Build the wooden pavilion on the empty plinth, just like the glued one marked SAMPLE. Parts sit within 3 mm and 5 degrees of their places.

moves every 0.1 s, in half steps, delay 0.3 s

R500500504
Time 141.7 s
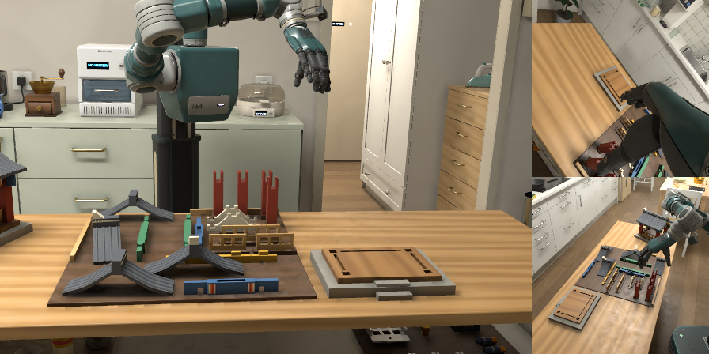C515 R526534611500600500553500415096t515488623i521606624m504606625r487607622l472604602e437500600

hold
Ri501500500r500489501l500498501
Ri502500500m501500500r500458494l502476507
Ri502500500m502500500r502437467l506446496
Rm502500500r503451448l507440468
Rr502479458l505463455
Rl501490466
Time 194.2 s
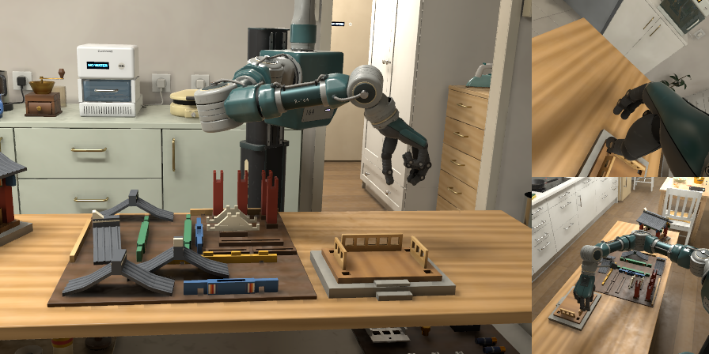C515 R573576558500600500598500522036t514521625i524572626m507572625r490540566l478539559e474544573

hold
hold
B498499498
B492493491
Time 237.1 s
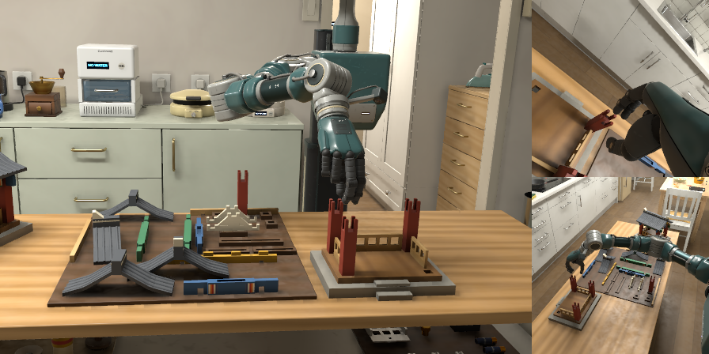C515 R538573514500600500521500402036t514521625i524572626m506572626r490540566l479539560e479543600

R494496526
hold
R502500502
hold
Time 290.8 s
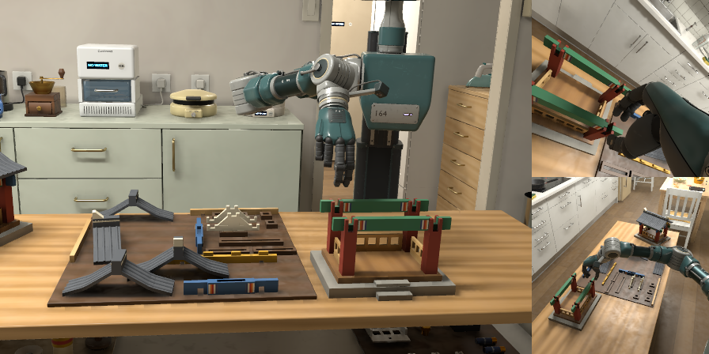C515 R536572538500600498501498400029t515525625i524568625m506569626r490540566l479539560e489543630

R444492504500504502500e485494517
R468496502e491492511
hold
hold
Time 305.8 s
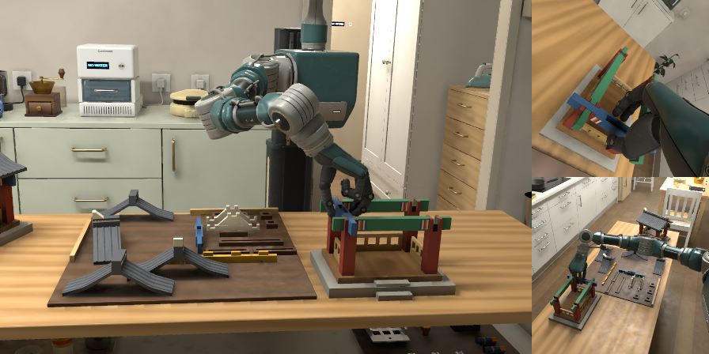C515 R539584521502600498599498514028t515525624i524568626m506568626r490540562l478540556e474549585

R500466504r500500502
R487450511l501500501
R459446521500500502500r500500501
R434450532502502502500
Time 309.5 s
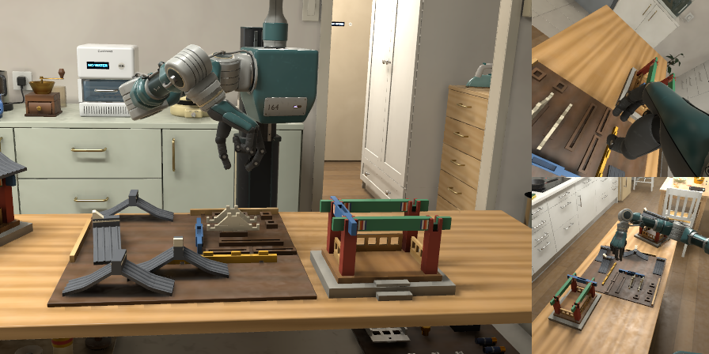C515 R485571552500600500599500513029t515525624i524568626m506568626r490540566l478539560e425545613

R448566529
R461568520
R475566516
R489556511
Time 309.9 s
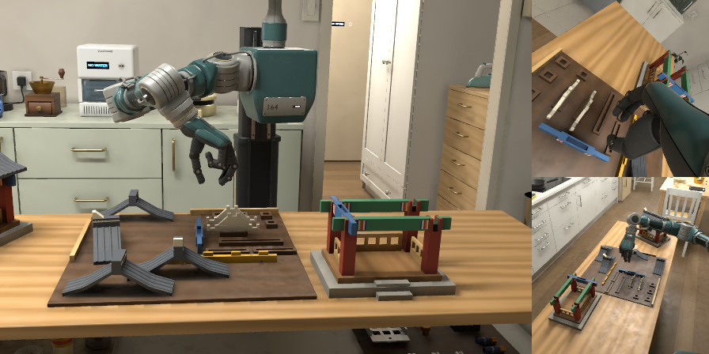C515 R471582559500600500599500513029t515525624i524568626m506568626r490540566l478539560e412549622

R494544506
R498524502
hold
hold
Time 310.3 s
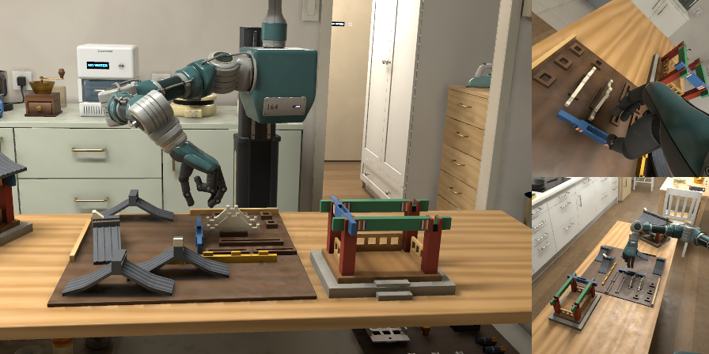C515 R466595561500600500599500513029t515525624i524568626m506568626r490540566l478539560e407552627

R502498504
R500502504
R498518506e498500502
R498538506e498502502
R498550506500500500500e500512504
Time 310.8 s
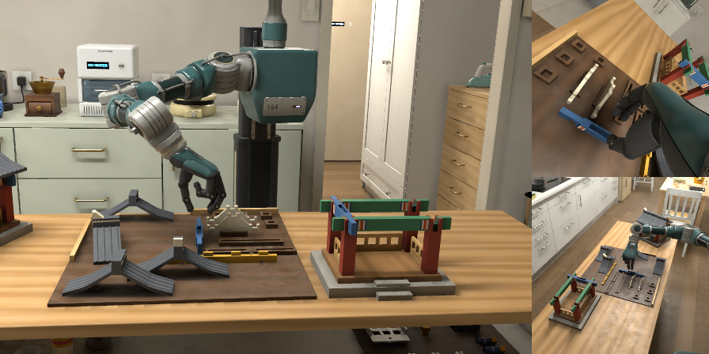C515 R466597561500600500599500513029t515525624i524568626m506568626r490540566l478539560e407553627

R500552504
R502542504
R502532502
R500516502
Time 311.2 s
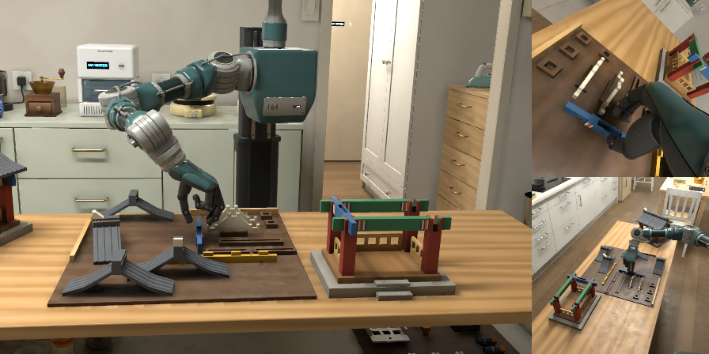C515 R465605562500600500599500513029t515525624i524568626m506568626r490540566l478539560e407554628

hold
R500498502
hold
hold
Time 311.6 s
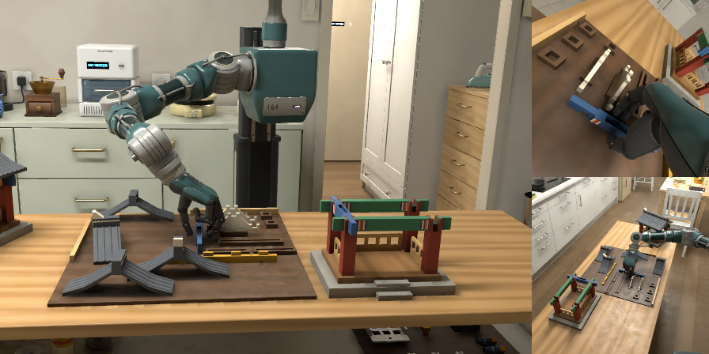C515 R465611561500600500599500513029t515525624i524568626m506568626r490540566l478539560e408557628

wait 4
Rt500505500i500494500m500494500
hold
Rt499505500i500494500m500494500
Rt499504500i500494500m500494500
Rt500504500i500494500m500494500
Rt500505500i500494500m500494500
R500498502t500504499i499498499m500498499
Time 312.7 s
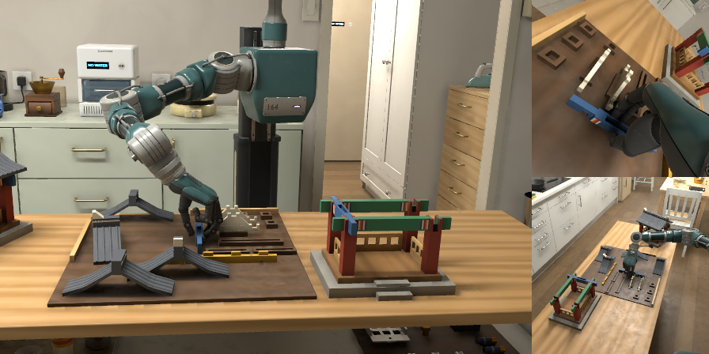C515 R465611561500600500599500513018t515530624i524563626m506563626r490540566l478539560e408557628

Rt501510497i499497498m500497497r500500498l500501498
Rt502515495i499495497m499494496r500500497l501500497
R502498502t502515495i499493497r500500497l501501497
R502490502i498492498m499492497r500500497l501501497
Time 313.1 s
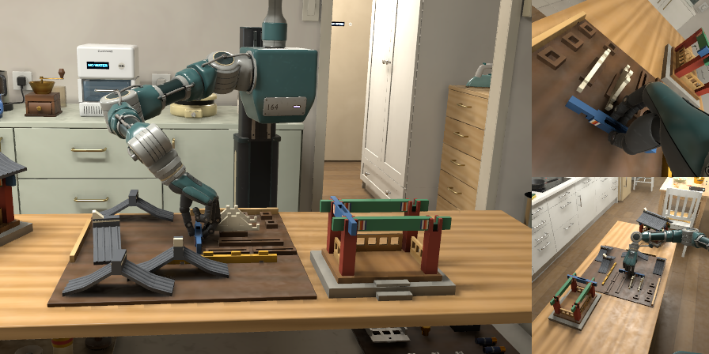C515 R465611561500600500599500513013t515530625i524558626m506558627r490540566l478539560e408557628

R502474502t501514496m500492497r500500497
R502454502r500500497l500500498
R500436504r500500497l500500498
R502422502
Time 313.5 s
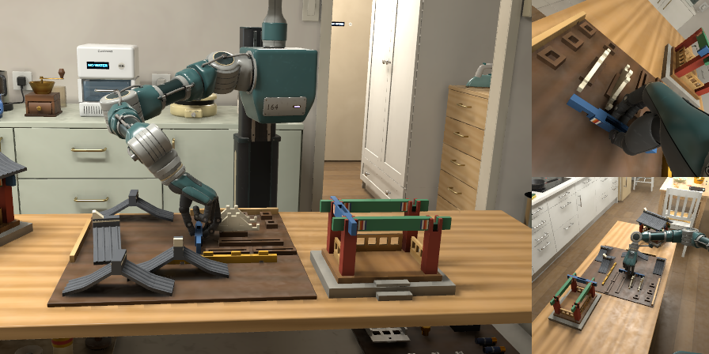C515 R465611561500600500599500513011t515533624i524559625m506559625r490540563l479540556e408557628

R504410500i499492497r500501497l500501498
R510402497500502500500
R514400493500504500500e511468481
R521408489500506500500t501515495r500501499l500501499
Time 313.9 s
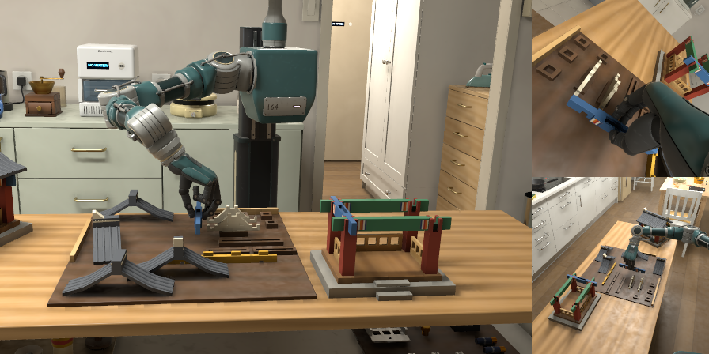C515 R465599561500600500599500513011t515532624i523559626m506558626r490540559l479540553e407553628

R529420486500506500500
R533436484500504500500
R531448484500504500500r500501499
R523466489
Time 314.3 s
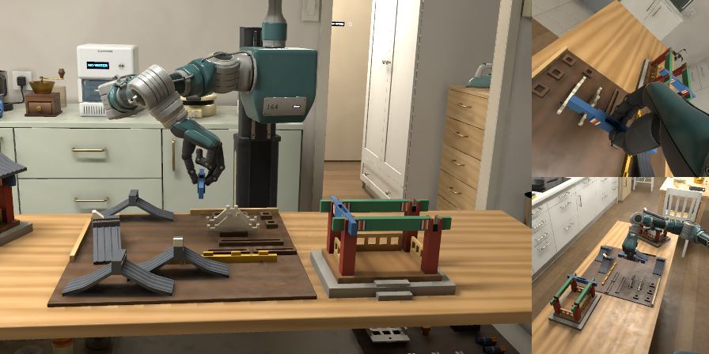C515 R468578560500600500599500510011t515532624i523558626m506558626r490541557l478541552e409547625

R512484495
hold
hold
hold
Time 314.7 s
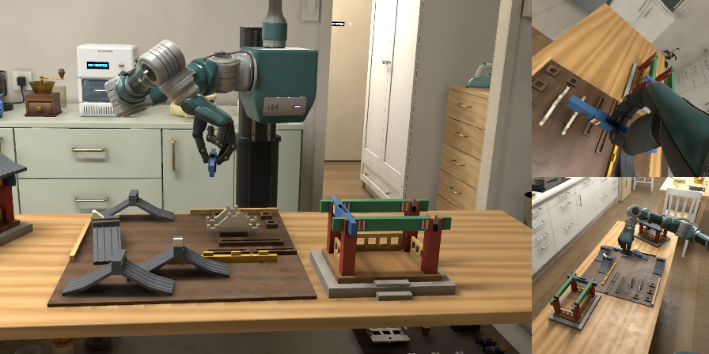C515 R473567556500600500600500508011t515532624i523558626m506558626r490542556l478542551e415544619

hold
B501501501
B506506506
B516515516
B528526527
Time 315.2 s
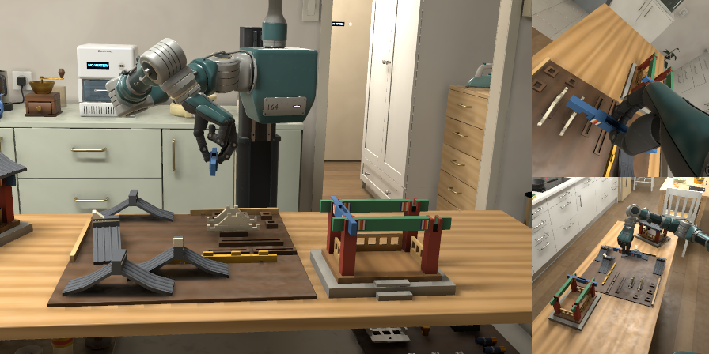C515 R474567556500600500600500508011t515532624i523558626m506558626r490542556l478542551e415544619

R510500499500500502500 B537535537
B542540543
B543542544
B541540541
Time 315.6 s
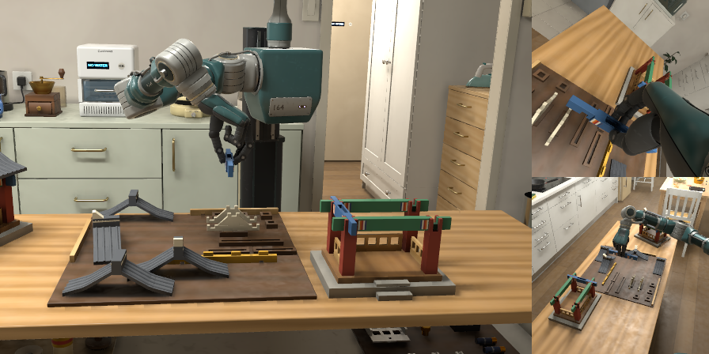C515 R482567553501600500599499510011t515532624i523558626m506558626r490542556l478542551e426544612

B535534536
B526525528
B516515517
hold
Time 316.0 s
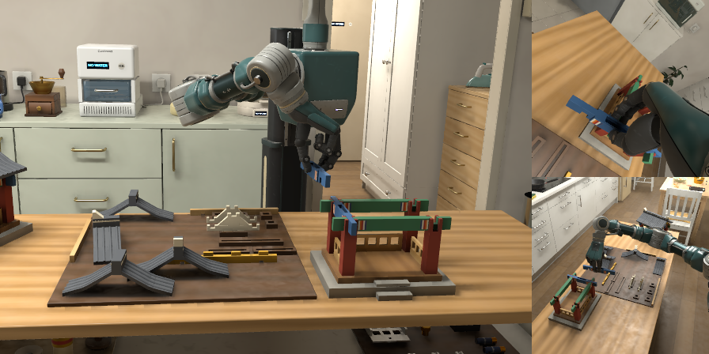C515 R526567541500600500597500522011t515532624i523558626m506558626r490542556l478542551e462544593

hold
hold
hold
hold
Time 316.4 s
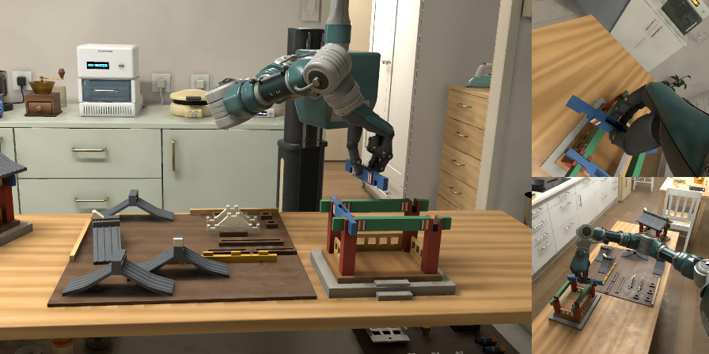C515 R551567537499600500596500530011t515532624i523558626m506558626r490542556l478542551e478544586

hold
hold
hold
hold
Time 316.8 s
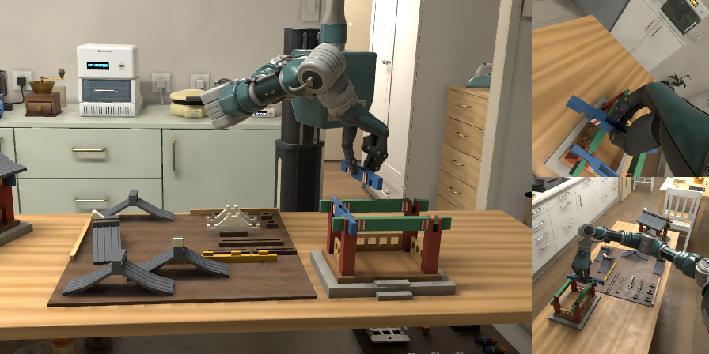C515 R549567537500600500596500529011t515532624i523558626m506558626r490542556l478542551e478544586

hold
R532502492500504500500
R563506480500506500500
R588510470500510498500
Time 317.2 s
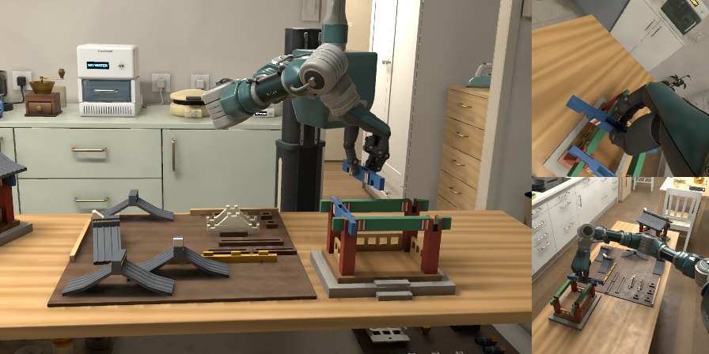C515 R549567537500600500596500529011t515532624i523558626m506558626r490542556l478542551e478544586

R596512468500514498500
R590516470500516498500
R579520475500516498500
R555526482498514498500
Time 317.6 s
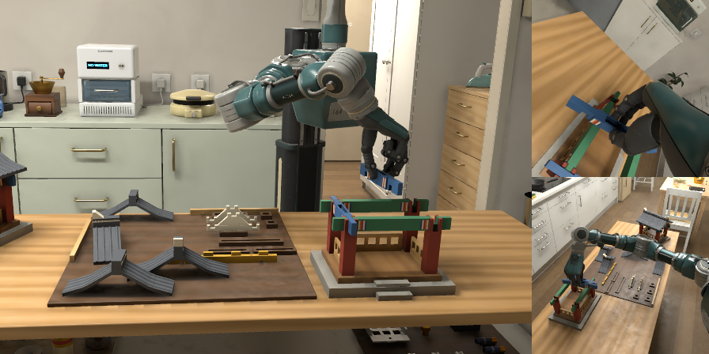C515 R558568534500600501596500526011t515532624i523558626m506558626r490542556l478542551e488545582

R531528490498510500500
R512520497
R504508502
hold
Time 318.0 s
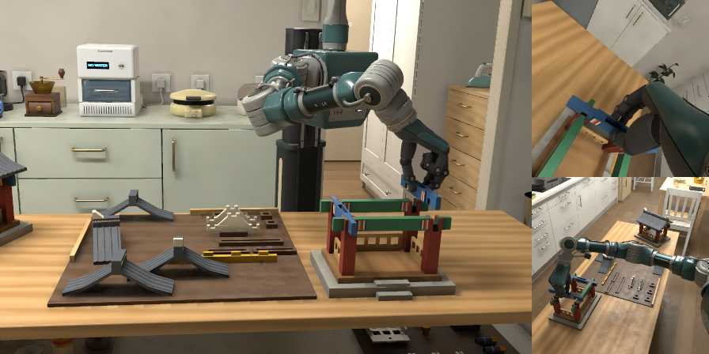C515 R577573527502600501599498514011t515532624i523558626m506558626r490542556l478542551e501546579

hold
hold
hold
R500500504500500498500
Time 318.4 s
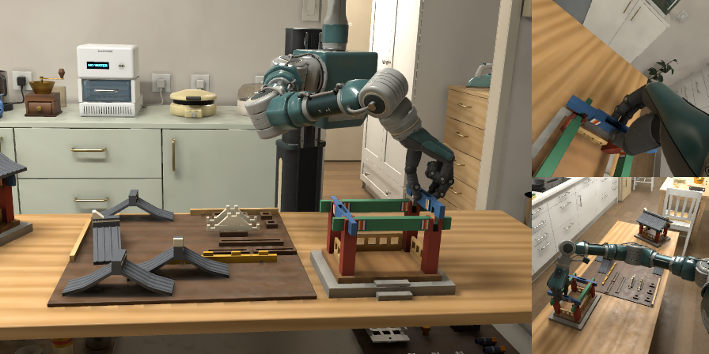C515 R579576526502600501599498512011t515532624i523558626m506558626r490542556l478542551e502547579

R500502506500500496500
R498506506
R498508504
R500510504
R502510504
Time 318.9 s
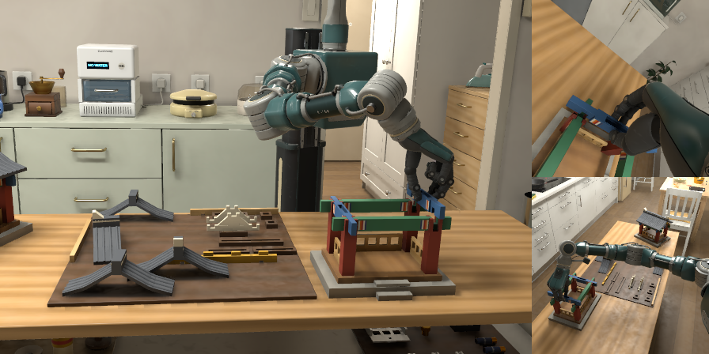C515 R579576527503600501599497512011t515532624i523558626m506558626r490542556l478542551e502548580

R502510504
R500510504e498498500
R500510504
R500508502
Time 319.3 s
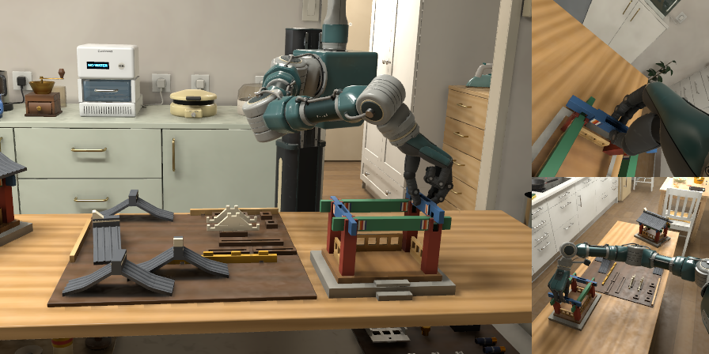C515 R579579527503600501599497512011t515532624i523558626m506558626r490542556l478542551e501549580

R500510504
R500510504i499493498r499501500
R500508504
R500508502
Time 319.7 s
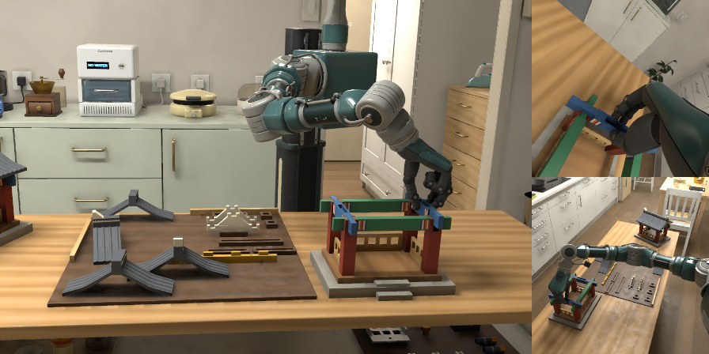C515 R579581527503600501599497512011t515532624i523558626m506558626r490542556l478542551e500549580

R500508504
R500504504
hold
hold
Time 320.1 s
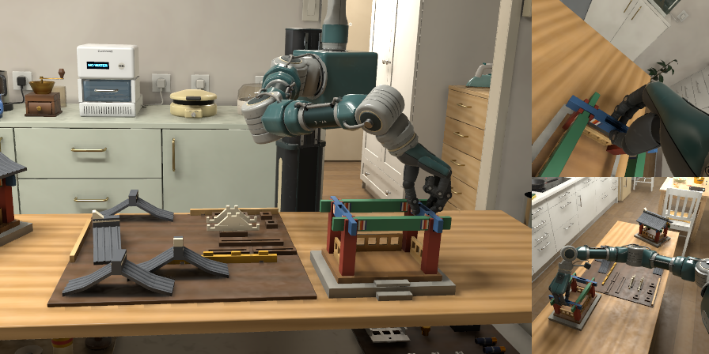C515 R579583527503600501599497512011t515532624i524558626m506558626r490543556l478542551e500550580

Rt500507498i500496499m500496499
Rt500499500i500499500m500499500
Ri500501500m500501500
Rt500499500i499502500m500502500
Rt500499500i500503500m500503500
Rt500498500i500503500m500503500
Rt500493500i500508500m500508500r500498503l501498502
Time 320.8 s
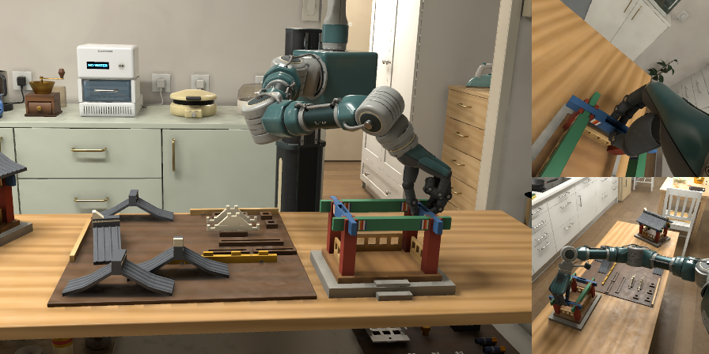C515 R579584527503600501599497512014t514530624i524559626m507560626r490543556l478542551e500551580

Rt500495500m500507499r501497504l500499503
Ri500505499r500498506l500498506
Rt501500500
Rl500500503
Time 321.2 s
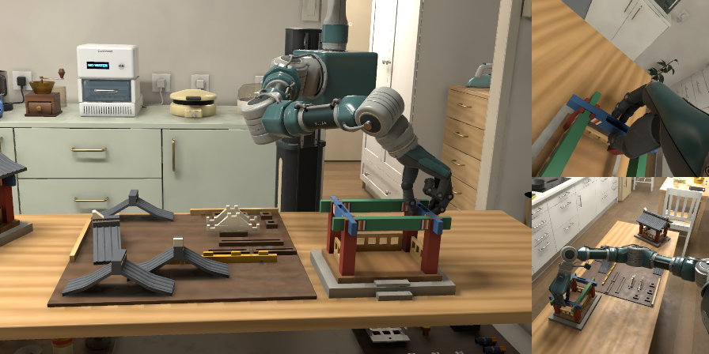C515 R579584527503600501599497512021t514528624i524564626m507564626r490542557l478541552e500551580

Rr500500502l501500502
R502490502r500500502
R502474502r500500502
R498460506500504500500r500500502l500500501
R493454508500512500500
